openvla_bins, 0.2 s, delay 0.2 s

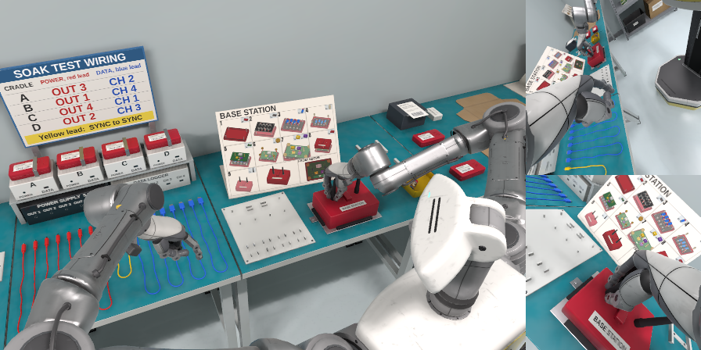R 227 65 1340, 1 77 64, -60 -50 62, 5, tips 16 38 134, 26 60 136, 6 59 135, -11 47 60. L -213 202 953, -11 81 58, -80 28 -53, 0, tips 27 -85 102, 31 -119 131, 6 -44 70, -11 -41 63. Base. Camera 998, -1 -76 -65

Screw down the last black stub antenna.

128 128 127 129 167 159 0 127 128 128 128 128 128 128 128 128 128 128 128 128 128 128 128 128 128 0 128 128 128 128 128 128 128 128 128 128 128 128 128 128 128
